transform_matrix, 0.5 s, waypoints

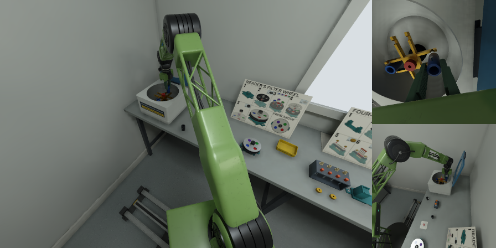R 1029 110 164, 0 0 -100, 72 -69 0, 28. Base. Head -12 46. Camera 19 178 794, 68 -14 -72, -21 -98 0
matrix: 0.695 0.719 -0.003 1.029 0.719 -0.695 -0.004 0.110 -0.005 0.001 -1.000 0.164; gripper: 0.028
base: 0.000 0.000 0.000
head: -0.209 0.804

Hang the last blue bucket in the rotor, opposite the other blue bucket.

matrix: 0.695 0.719 0.000 1.029 0.719 -0.695 -0.004 0.110 -0.003 0.003 -1.000 0.116; gripper: 0.018
head: -0.206 0.802
